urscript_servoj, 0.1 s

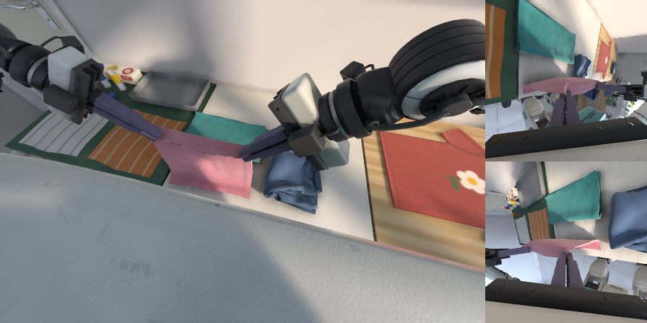R joints 114 36 -105 131 -77 37 106, 312 52 994, 1 65 -76, -26 -73 -63, 4. L joints -9 66 30 121 -58 95 48, 312 267 993, 2 -75 -67, 26 -64 73, 3. Torso joints 324. Base. Head 14 60. Camera 135 16 1276, 48 12 -87, 25 -97 0
servoj([1.9854, 0.6368, -1.8250, 2.2802, -1.3383, 0.6537, 1.8588]) # right
rq_move(247) # right
servoj([-0.1650, 1.1437, 0.5220, 2.1064, -1.0185, 1.6512, 0.8357]) # left
rq_move(249) # left
set_torso([0.324])
set_base([0.000, 0.000, 0.0000])
set_head([0.2513, 1.0510])

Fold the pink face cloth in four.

servoj([1.9630, 0.6114, -1.8579, 2.2123, -1.3233, 0.6635, 1.7538]) # right
rq_move(244) # right
servoj([-0.1125, 1.1779, 0.4065, 2.0636, -1.0611, 1.5884, 0.7560]) # left
rq_move(252) # left
set_head([0.2487, 1.0485])
